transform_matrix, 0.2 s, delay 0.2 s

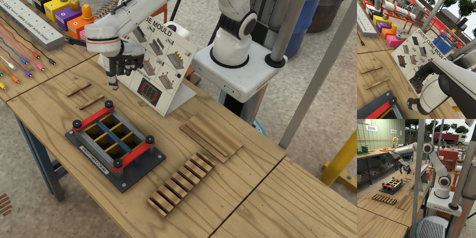R 571 -106 200, 3 0 -100, -90 -44 -3, 59, tips 21 26 176, 34 107 178, 9 107 178, -14 58 87, -31 56 79. Base. Camera 1090 584 1011, -50 -40 -77, -69 72 7
matrix: 0.444 -0.896 0.031 0.571 -0.896 -0.444 0.003 -0.106 0.011 -0.029 -1.000 0.200; gripper: 0.059; thumb: 0.021 0.026 0.176; index: 0.034 0.107 0.178; middle: 0.009 0.107 0.178; ring: -0.014 0.058 0.087; little: -0.031 0.056 0.079
base: 0.000 0.000 0.000

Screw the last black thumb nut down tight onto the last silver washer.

matrix: 0.444 -0.896 0.016 0.562 -0.896 -0.444 0.003 -0.105 0.005 -0.016 -1.000 0.208; gripper: 0.060; index: 0.034 0.108 0.178; ring: -0.014 0.059 0.092; little: -0.031 0.057 0.082
